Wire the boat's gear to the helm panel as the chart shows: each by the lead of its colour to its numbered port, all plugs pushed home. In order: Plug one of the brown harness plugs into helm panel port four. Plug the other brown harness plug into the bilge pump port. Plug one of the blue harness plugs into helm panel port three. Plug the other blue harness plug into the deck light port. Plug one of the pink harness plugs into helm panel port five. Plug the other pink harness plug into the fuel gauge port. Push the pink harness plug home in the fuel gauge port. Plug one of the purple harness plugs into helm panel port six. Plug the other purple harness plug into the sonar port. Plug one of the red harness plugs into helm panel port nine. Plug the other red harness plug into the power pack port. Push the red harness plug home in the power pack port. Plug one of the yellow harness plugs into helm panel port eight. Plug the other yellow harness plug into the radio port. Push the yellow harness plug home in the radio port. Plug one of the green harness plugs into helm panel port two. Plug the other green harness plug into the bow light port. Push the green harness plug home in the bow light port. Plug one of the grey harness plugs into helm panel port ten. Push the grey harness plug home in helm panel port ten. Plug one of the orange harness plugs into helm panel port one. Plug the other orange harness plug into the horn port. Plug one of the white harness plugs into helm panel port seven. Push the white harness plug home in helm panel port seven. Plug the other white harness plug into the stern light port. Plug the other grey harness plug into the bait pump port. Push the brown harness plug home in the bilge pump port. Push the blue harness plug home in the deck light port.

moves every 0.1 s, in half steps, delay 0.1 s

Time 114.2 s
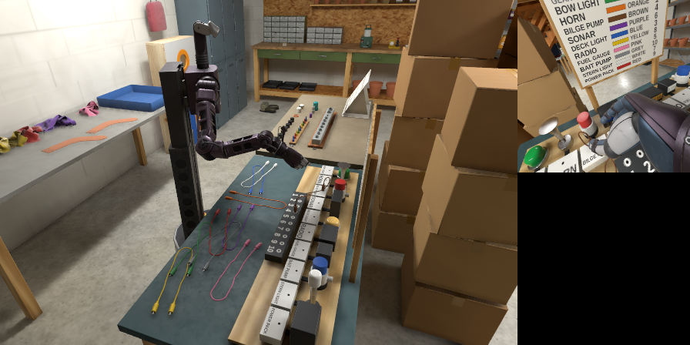C530 R550658549565560546550511414017t513518605i513561606m506536562r491534555l482533550e445646562

hold
hold
hold
hold
R479508509495492507500
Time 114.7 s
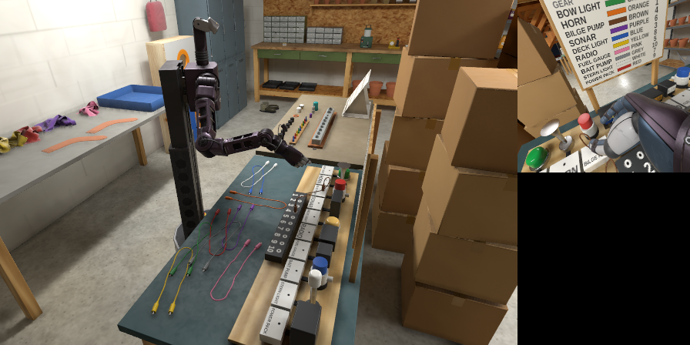C530 R550658549565560546550511414017t513518605i513561606m506536562r491534555l482533550e445645562

R458518517491484513500
R446526521484478518500
R443526521480476520500
R445526522480474520500
R449524523480474520500
